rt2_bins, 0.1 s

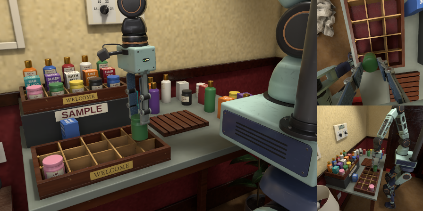R 307 264 933, 0 -1 -100, 99 12 0, 44. Base. Camera -311 536 1192, 83 -45 -33, -48 -88 -2

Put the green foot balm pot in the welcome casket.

0 129 142 128 128 128 90 181 128 128 128
